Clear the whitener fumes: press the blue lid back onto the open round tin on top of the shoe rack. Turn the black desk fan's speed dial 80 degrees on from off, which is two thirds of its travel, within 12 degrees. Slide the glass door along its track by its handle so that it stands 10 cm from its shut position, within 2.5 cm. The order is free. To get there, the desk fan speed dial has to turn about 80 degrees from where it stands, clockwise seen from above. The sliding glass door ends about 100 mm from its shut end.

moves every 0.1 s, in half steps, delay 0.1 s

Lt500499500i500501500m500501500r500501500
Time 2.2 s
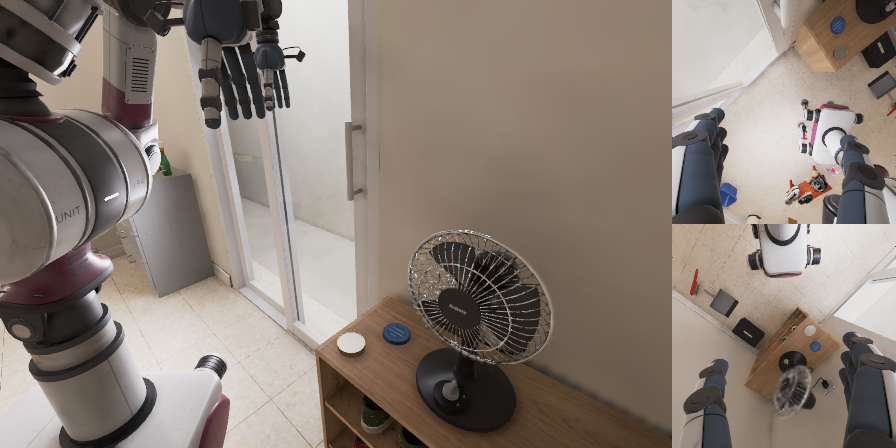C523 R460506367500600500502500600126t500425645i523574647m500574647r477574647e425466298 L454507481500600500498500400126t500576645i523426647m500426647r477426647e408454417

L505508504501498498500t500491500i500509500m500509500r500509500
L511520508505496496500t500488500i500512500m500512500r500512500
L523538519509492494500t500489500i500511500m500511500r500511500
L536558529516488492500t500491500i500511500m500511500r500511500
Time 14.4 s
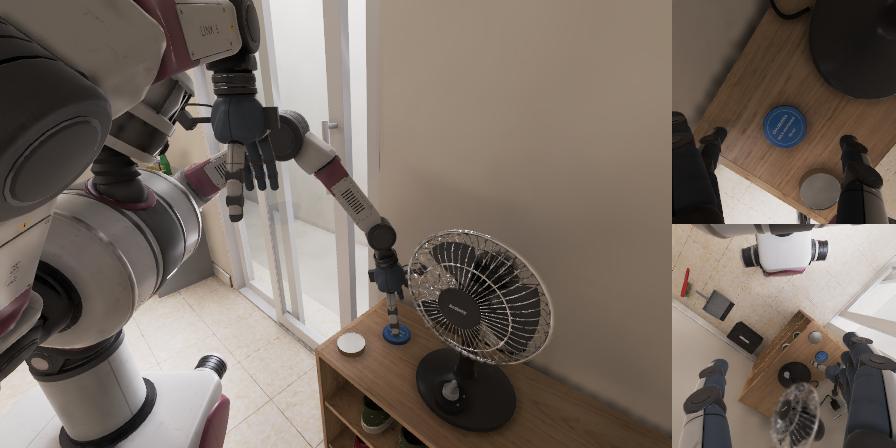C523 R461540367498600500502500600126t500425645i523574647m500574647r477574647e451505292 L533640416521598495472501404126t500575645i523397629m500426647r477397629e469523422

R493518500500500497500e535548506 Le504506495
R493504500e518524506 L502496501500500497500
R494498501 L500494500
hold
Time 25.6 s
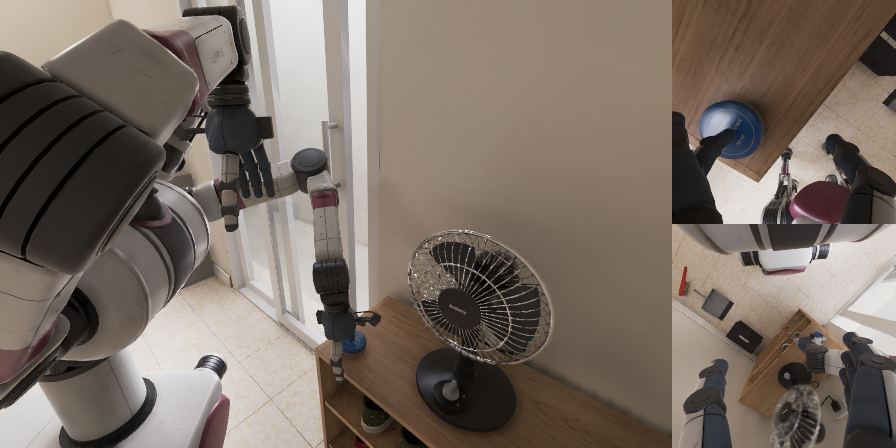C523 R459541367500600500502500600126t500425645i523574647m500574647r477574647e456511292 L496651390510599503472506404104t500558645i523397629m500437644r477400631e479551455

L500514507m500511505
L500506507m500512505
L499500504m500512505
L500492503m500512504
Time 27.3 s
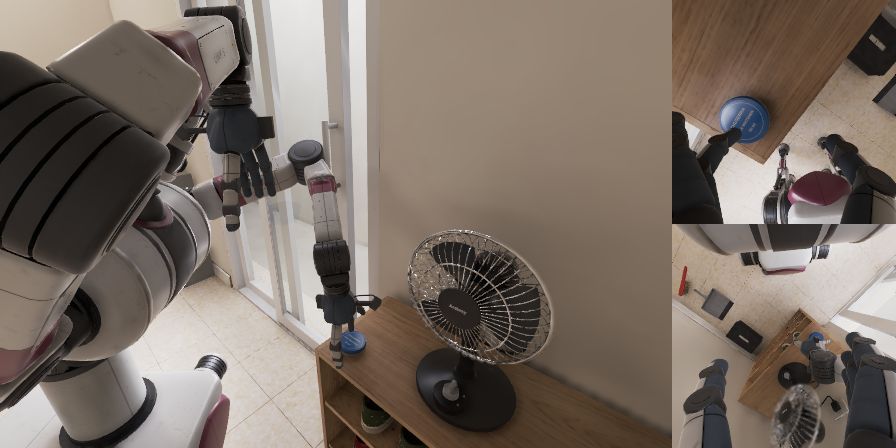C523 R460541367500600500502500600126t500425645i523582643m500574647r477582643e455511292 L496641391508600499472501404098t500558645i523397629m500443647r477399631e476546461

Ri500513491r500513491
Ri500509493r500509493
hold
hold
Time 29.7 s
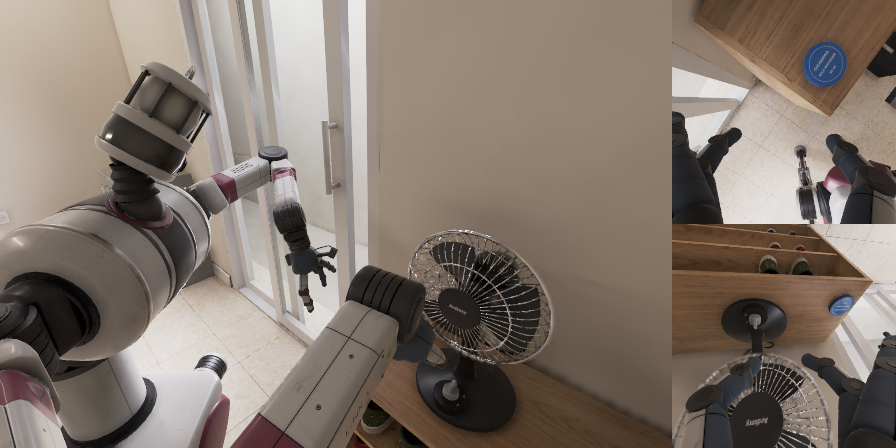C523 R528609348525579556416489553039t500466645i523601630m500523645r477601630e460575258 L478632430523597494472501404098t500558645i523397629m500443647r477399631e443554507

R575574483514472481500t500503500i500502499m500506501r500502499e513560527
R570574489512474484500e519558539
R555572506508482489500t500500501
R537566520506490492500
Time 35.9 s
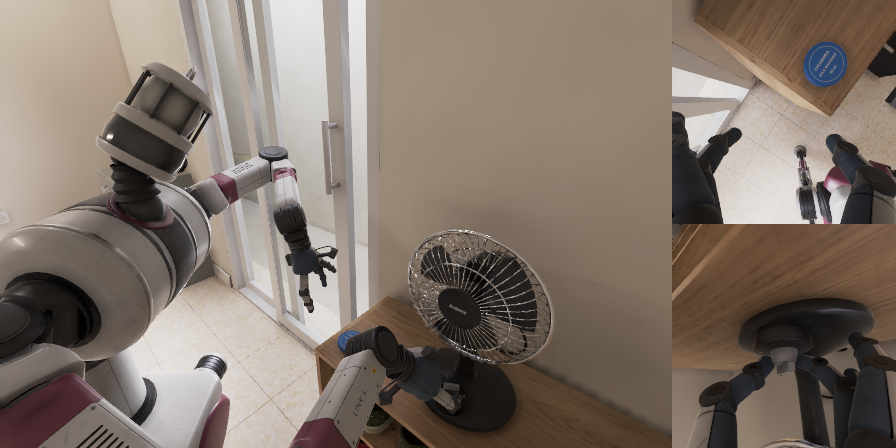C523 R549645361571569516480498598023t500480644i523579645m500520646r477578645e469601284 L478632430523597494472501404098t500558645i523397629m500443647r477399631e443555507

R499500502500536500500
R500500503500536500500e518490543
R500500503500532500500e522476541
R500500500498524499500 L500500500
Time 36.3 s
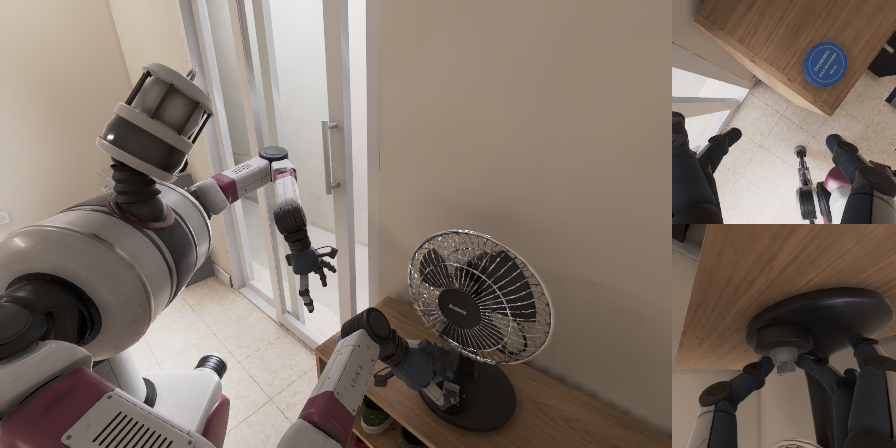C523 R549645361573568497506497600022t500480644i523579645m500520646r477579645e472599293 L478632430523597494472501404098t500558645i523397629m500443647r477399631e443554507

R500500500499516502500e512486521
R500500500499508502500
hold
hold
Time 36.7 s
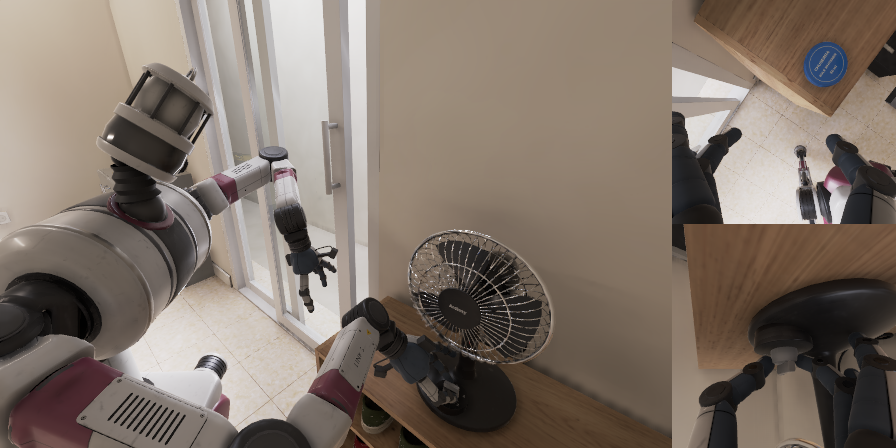C523 R549645362572568489517498599022t500480644i523579645m500520646r477579645e474598296 L478632430523597494472501404098t500558645i523397629m500443647r477399631e443554507

hold
hold
hold
hold
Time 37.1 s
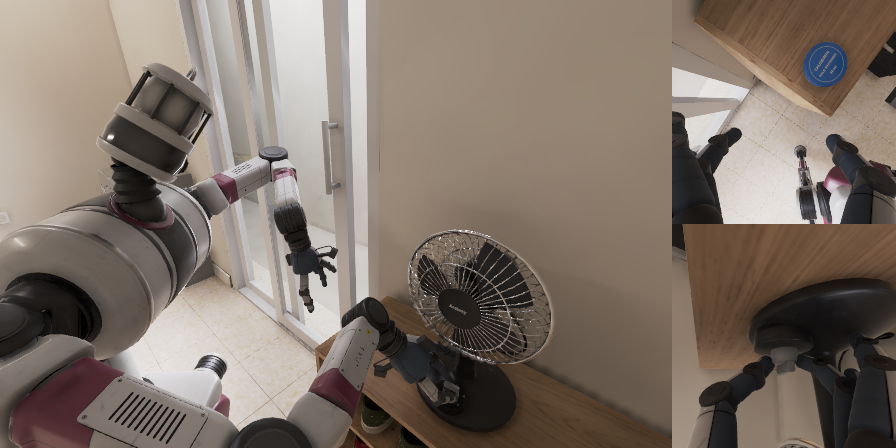C523 R549645362572568489517498599022t500480644i523579645m500520646r477579645e474598296 L478632430523597494472501404098t500558645i523397629m500443647r477399631e443554507

hold
hold
hold
hold
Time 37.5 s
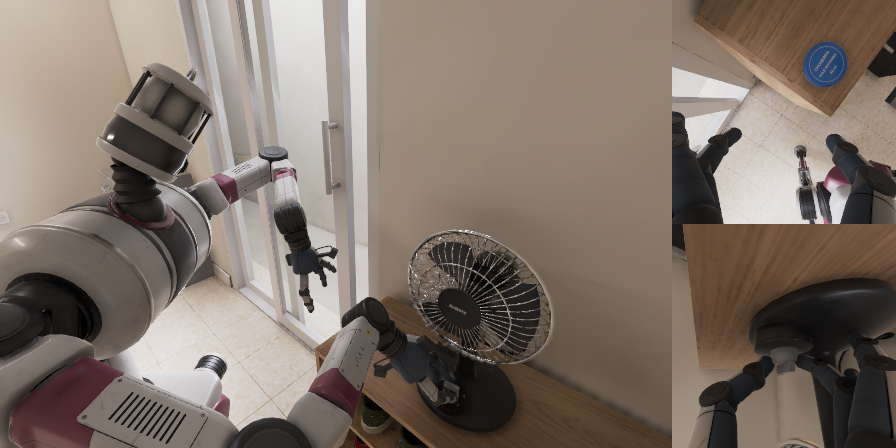C523 R549645362572568489517498599022t500480644i523579645m500520646r477579645e474598296 L478632430523597494472501404098t500558645i523397629m500443647r477399631e443554507

hold
hold
hold
hold
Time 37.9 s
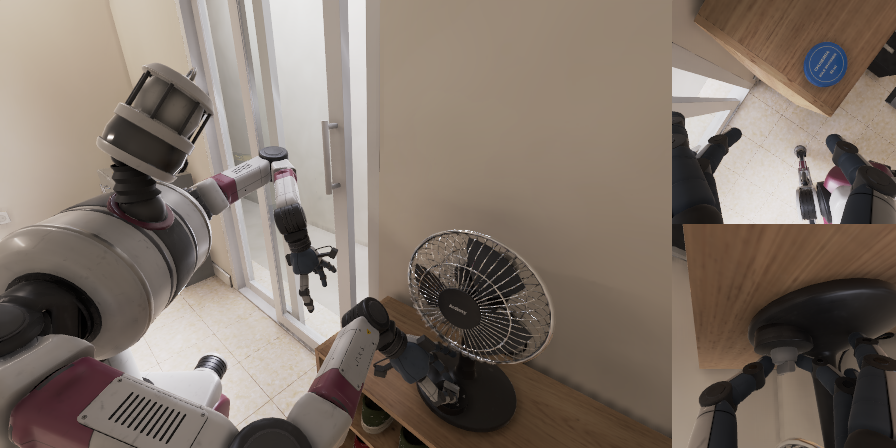C523 R549645362572568489517498599022t500480644i523579645m500520646r477579645e474598296 L478632430523597494472501404098t500558645i523397629m500443647r477399631e443554507

hold
hold
hold
hold
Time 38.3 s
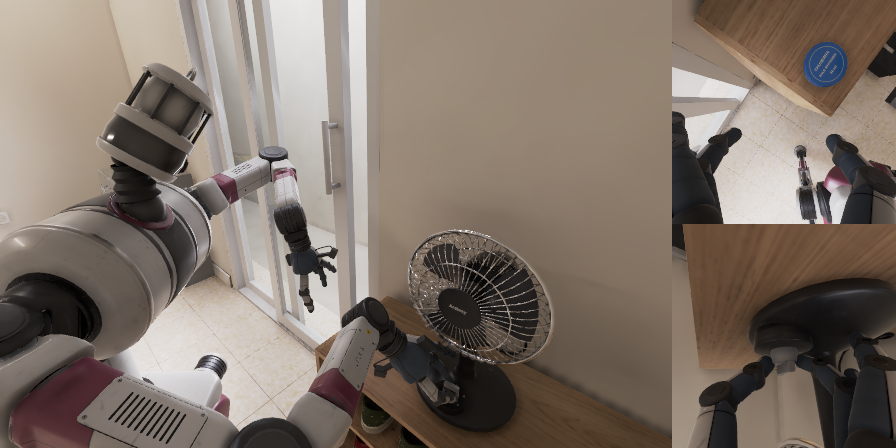C523 R549645362572568489517498599022t500480644i523579645m500520646r477579645e474598296 L478632430523597494472501404098t500558645i523397629m500443647r477399631e443554507

hold
hold
hold
hold
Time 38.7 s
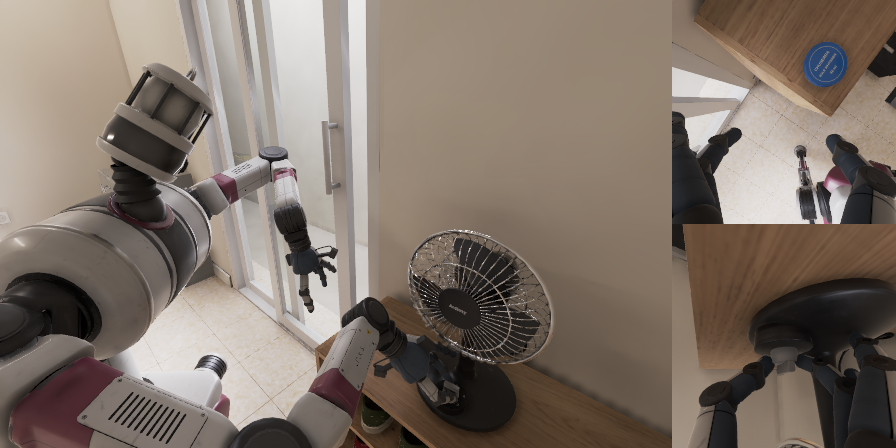C523 R549645362572568489517498599022t500480644i523579645m500520646r477579645e474598296 L478632430523597494472501404098t500558645i523397629m500443647r477399631e443554507

hold
hold
hold
hold
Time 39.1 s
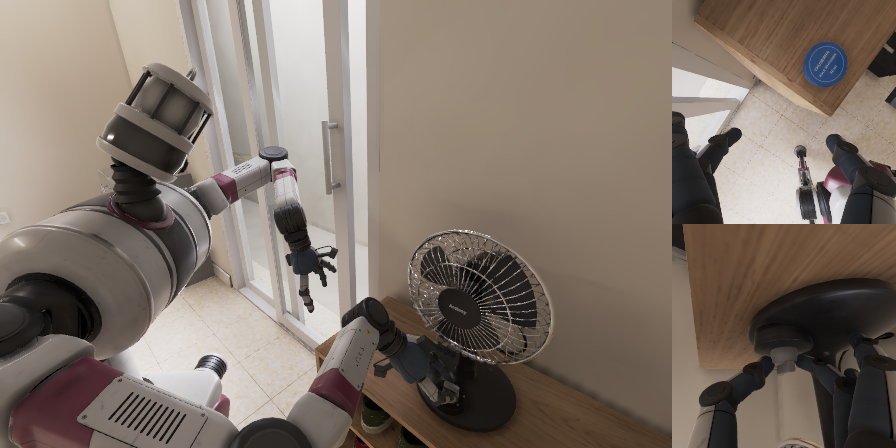C523 R549645362572568489517498599022t500480644i523579645m500520646r477579645e474598296 L478632430523597494472501404098t500558645i523397629m500443647r477399631e443554507

hold
Rt500525488m500459476
hold
hold
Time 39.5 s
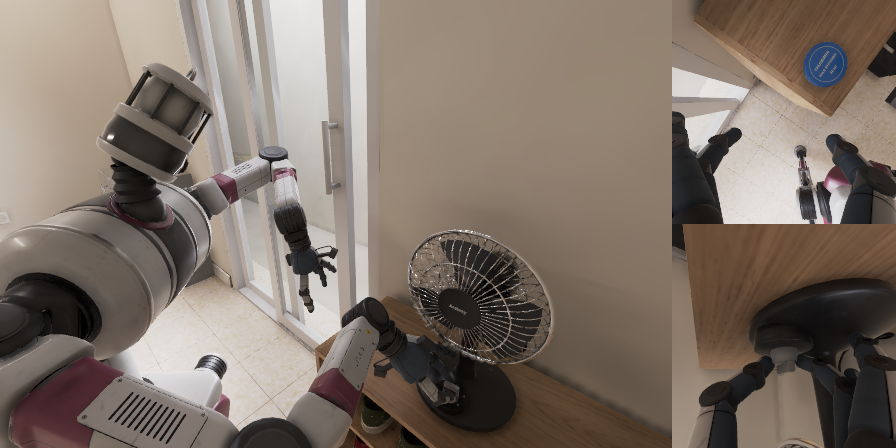C523 R549645362572568489517498599022t500480644i523579645m500520646r477579645e474598296 L478632430523597494472501404098t500558645i523397629m500443647r477399631e443554507

hold
hold
hold
hold
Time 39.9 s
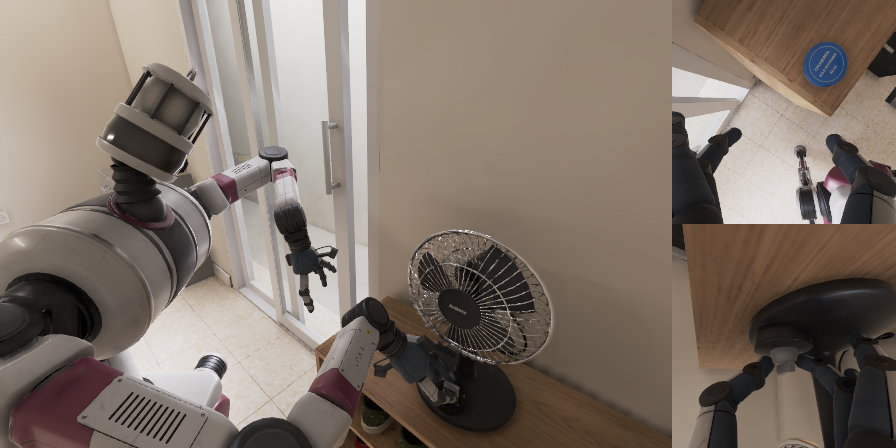C523 R549645362572568489517498599022t500480644i523579645m500520646r477579645e474598296 L478632430523597494472501404098t500558645i523397629m500443647r477399631e443554507

hold
Rt500513495m500477491
Rt500499500m500499500
Rt500498500m500501500
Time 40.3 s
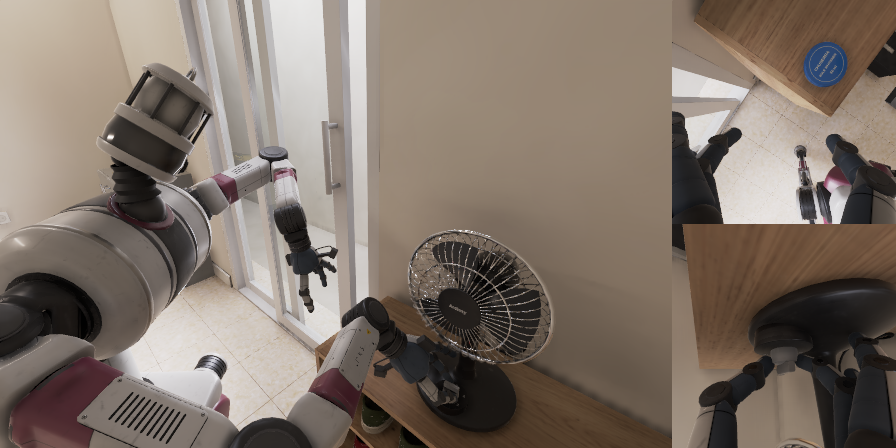C523 R549645362572568489517498599023t500480644i523579645m500521646r477579645e474598296 L478632430523597494472501404098t500558645i523397629m500443647r477399631e443554507

Rt500497500m500502500
Rt500497500m500502500
Rt500492500i500507497m500507500r500507497
Rt500490501i500515492m500509500r500515492
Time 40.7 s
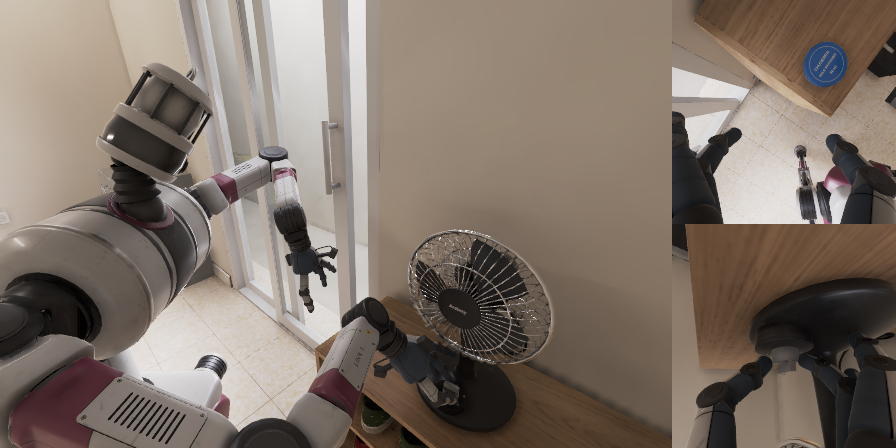C523 R549645361572568489517498599030t500476644i523579645m500524646r477579645e474598296 L478632430523597494472501404098t500558645i523397629m500443647r477399631e443555507

Ri500516491m500507500r500516491
R500500500i500513491r500513491
Rt500497500i500508493m500501500r500509493
R497498500r500504497
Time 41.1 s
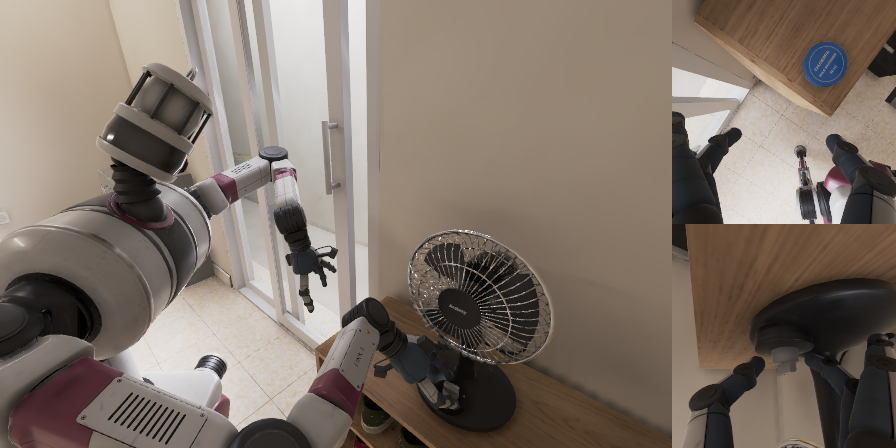C523 R549645361572569489516498599047t500468645i523596635m500532647r477596635e474598296 L478632430523597494472501404098t500558645i523397629m500443647r477399631e443554507

R493494502i500503497r500504497e505486496
R483482503i500504497r500504497e509468492
R469468505r500504496e511452488
R452454507i500505496r500503497e514434488
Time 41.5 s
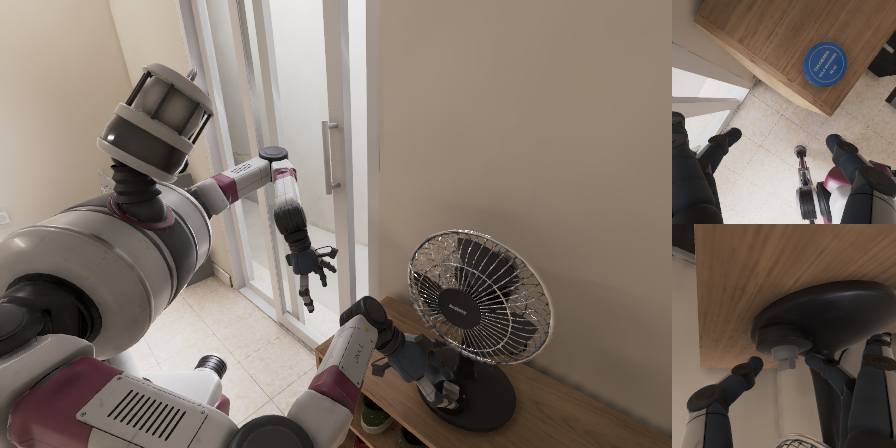C523 R546643362572568490516498599048t500467645i523596635m500532647r477600632e475592294 L478632430523597494472501404098t500558645i523397629m500443647r477399631e443554507

R440444508i500504496e514432488
R433438510i500504496
R433436510
R442444507i500502498
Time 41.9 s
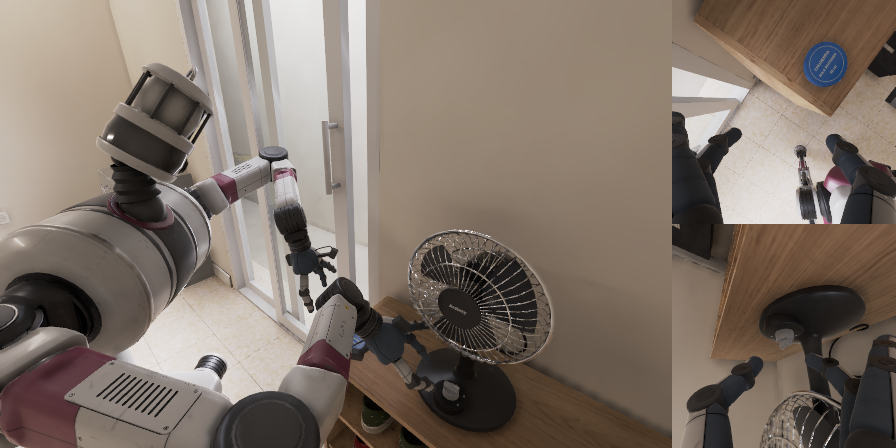C523 R533630364572568490516498599048t500467645i523598633m500532647r477602629e477580292 L478632430523597494472501404098t500558645i523397629m500443647r477399631e443555507

R458460506
R476478505e503480502
Ri500503498
hold
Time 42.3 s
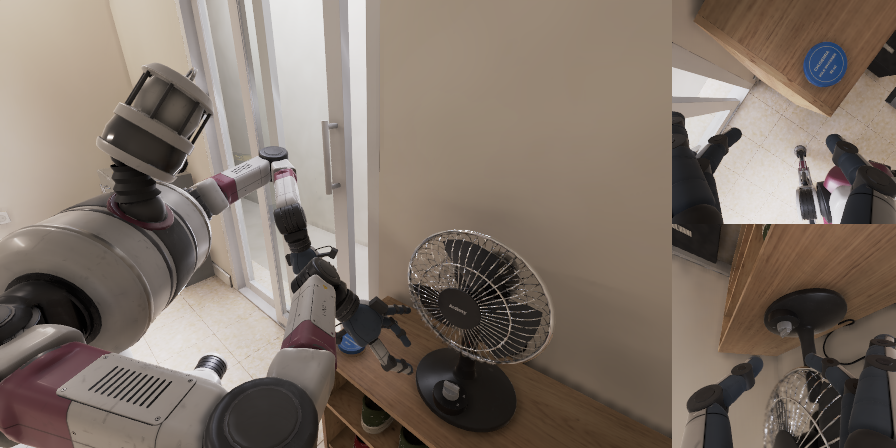C523 R526623365572568490516498599048t500467645i523597634m500532647r477602629e478576292 L478632430523597494472501404098t500558645i523397629m500443647r477399631e443555507

R500500500i500504496
Ri500504496
Ri500503497
hold
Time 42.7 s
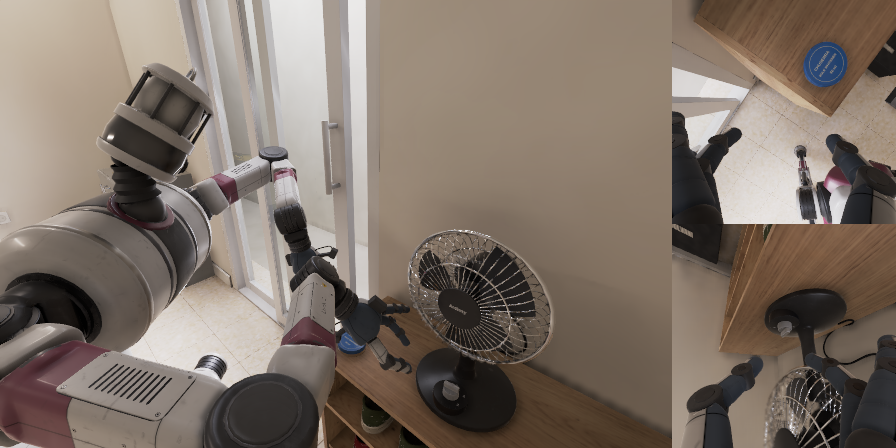C523 R526623365572569489516498599048t500467645i523602630m500532647r477602629e478576292 L478632430523597494472501404098t500558645i523397629m500443647r477399631e443555507

hold
hold
hold
hold
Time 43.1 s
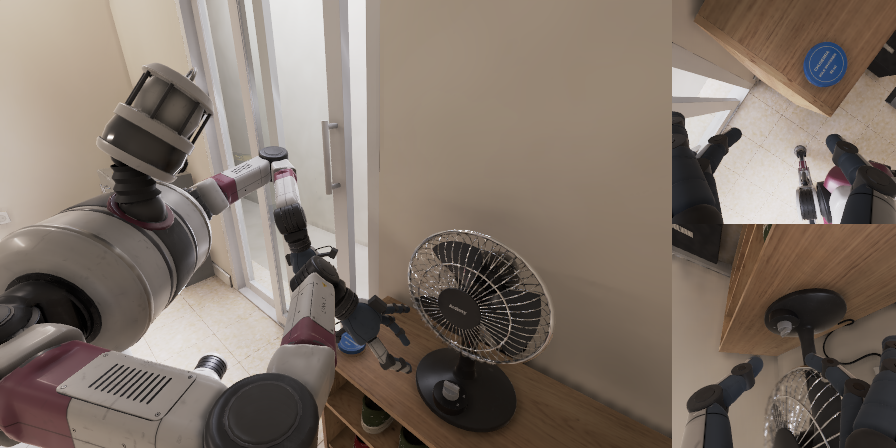C523 R526623365572569489516498599048t500467645i523602629m500532647r477602629e478576292 L478632430523597494472501404098t500558645i523397629m500443647r477399631e443555507

hold
hold
hold
hold
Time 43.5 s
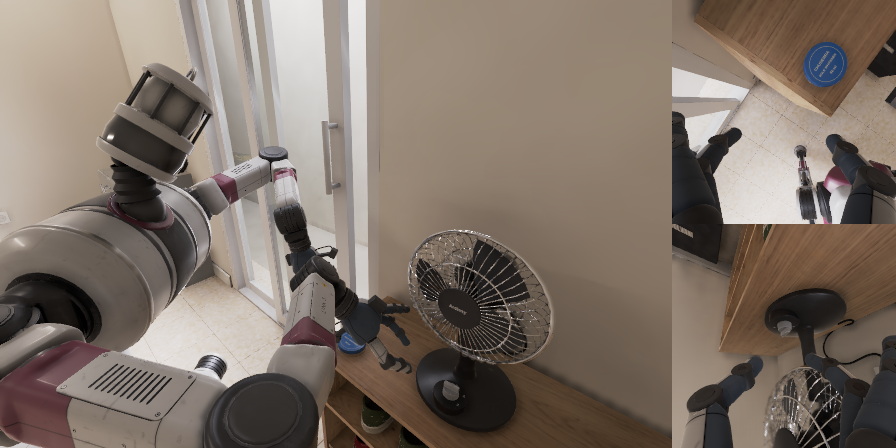C523 R526623365572569489516498599048t500467645i523602629m500532647r477602629e478576292 L478632430523597494472501404098t500558645i523397629m500443647r477399631e443555507

hold
hold
hold
hold
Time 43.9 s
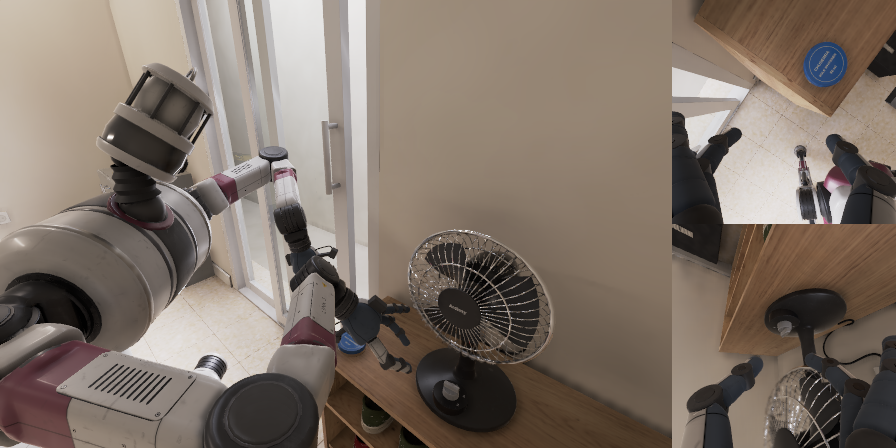C523 R526623365572569489516498599048t500467645i523602629m500532647r477602629e478576292 L478632430523597494472501404098t500558645i523397629m500443647r477399631e443555507

hold
hold
hold
hold
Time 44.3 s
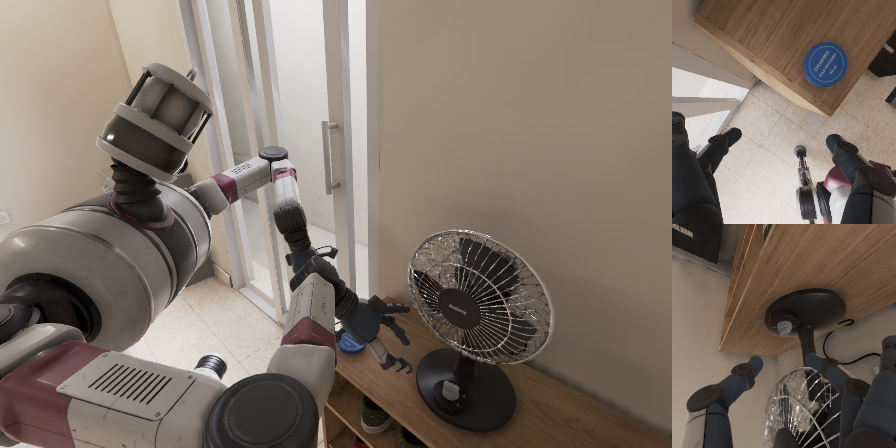C523 R526623365572569489516498599048t500467645i523602629m500532647r477602629e478576292 L478632430523597494472501404098t500558645i523397629m500443647r477399631e443555507

hold
hold
hold
hold
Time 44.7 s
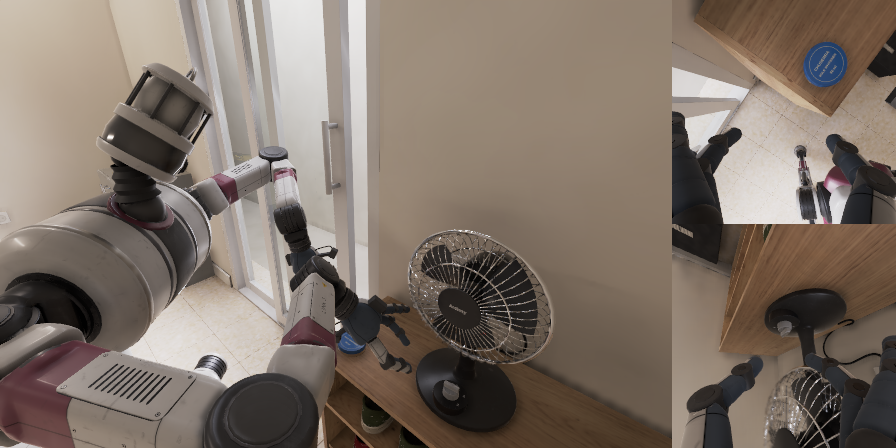C523 R526623365572569489516498599048t500467645i523602629m500532647r477602629e478576292 L478632430523597494472501404098t500558645i523397629m500443647r477399631e443555507

hold
hold
hold
hold
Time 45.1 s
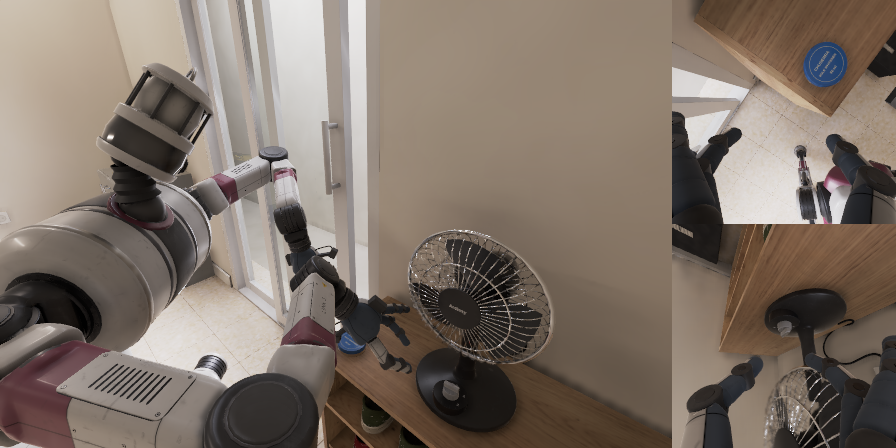C523 R526623365572569489516498599048t500467645i523602629m500532647r477602629e478576292 L478632430523597494472501404098t500558645i523397629m500443647r477399631e443555507

hold
hold
hold
hold
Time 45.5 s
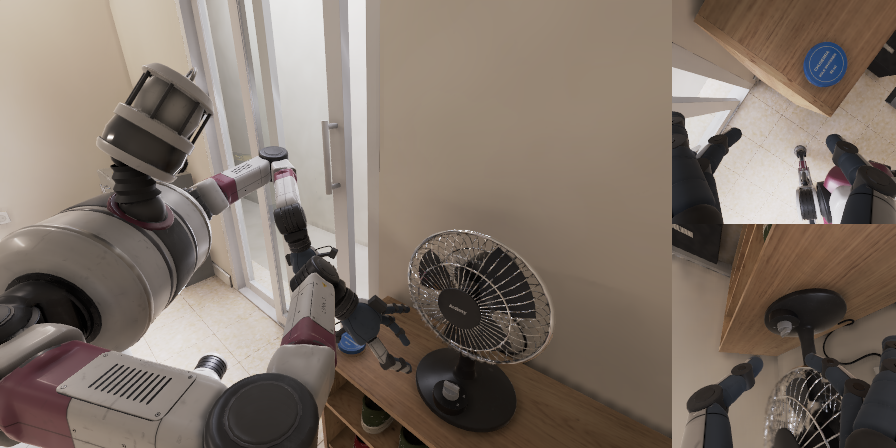C523 R526623365572569489516498599048t500467645i523602629m500532647r477602629e478576292 L478632430523597494472501404098t500558645i523397629m500443647r477399631e443555507

hold
hold
hold
hold
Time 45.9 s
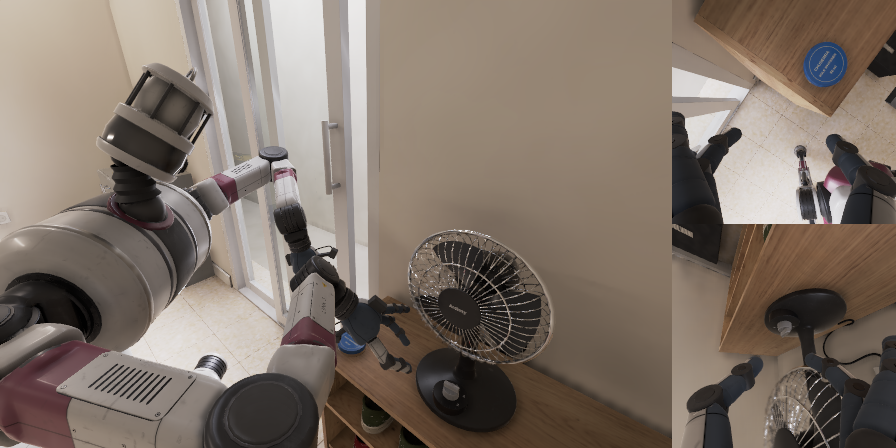C523 R526623365572569489516498599048t500467645i523602629m500532647r477602629e478576292 L478632430523597494472501404098t500558645i523397629m500443647r477399631e443555507

done
